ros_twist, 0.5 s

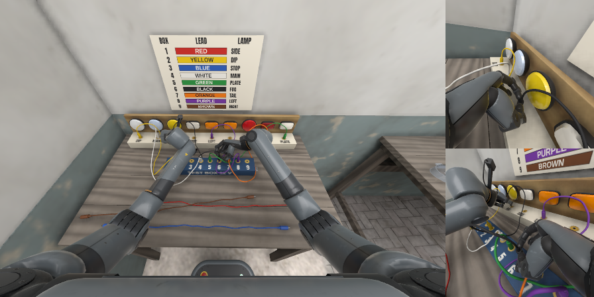R 560 18 71, -44 59 -68, 86 50 -12, 0, tips 14 36 107, 25 58 111, 6 45 63, -14 43 56. L 722 260 69, 70 -15 -69, -11 -99 11, 1, tips 18 -34 108, 25 -58 109, 6 -45 62, -14 -44 56. Base. Head 0 49. Camera 126 0 631, 66 0 -75, 0 -100 0

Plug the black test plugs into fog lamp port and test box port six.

right_twist: {linear: {x: -0.001, y: -0.001, z: -0.009}, angular: {x: 0.00, y: 0.00, z: 0.00}}
right_gripper: {position: 0.000}
right_thumb: {thumb_x: 0.000, thumb_y: 0.000, thumb_z: 0.000}
right_index: {index_x: 0.000, index_y: 0.000, index_z: 0.000}
right_middle: {middle_x: 0.000, middle_y: 0.000, middle_z: 0.000}
right_ring: {ring_x: 0.000, ring_y: 0.000, ring_z: 0.000}
left_twist: {linear: {x: 0.000, y: -0.001, z: -0.010}, angular: {x: 0.00, y: 0.00, z: 0.00}}
left_gripper: {position: 0.000}
left_thumb: {thumb_x: 0.001, thumb_y: -0.009, thumb_z: -0.004}
left_index: {index_x: 0.000, index_y: 0.008, index_z: -0.005}
left_middle: {middle_x: 0.000, middle_y: 0.000, middle_z: 0.002}
left_ring: {ring_x: 0.000, ring_y: 0.002, ring_z: 0.002}
cmd_vel: {linear: {x: 0.000, y: 0.000}, angular: {z: 0.000}}
head: {pan: 0.00, tilt: 0.00}
